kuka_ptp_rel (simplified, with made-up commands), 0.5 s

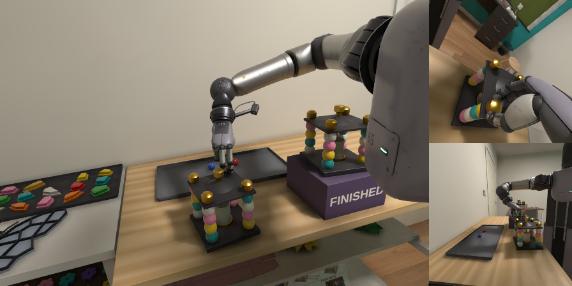R joints 119 87 46 114 122 65 101, 360 -244 953, 0 -1 -100, -4 100 -1, 17, tips 13 25 104, 20 56 105, 5 54 105, -8 36 47. Torso joints 830. Base. Camera 255 316 1239, 22 -91 -36, -98 -20 -9

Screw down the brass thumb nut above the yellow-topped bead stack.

PTP_REL {A1 -0.04, A2 -9.63, A3 -2.60, A4 -6.90, A5 9.95, A6 6.90, A7 -19.76}
GRIP(24.8)
SET_thumb({thumb_x -5.5, thumb_y -21.0, thumb_z 5.7})
SET_index({index_x 1.1, index_y 14.3, index_z 2.5})
SET_middle({middle_x 0.7, middle_y 13.7, middle_z 3.9})
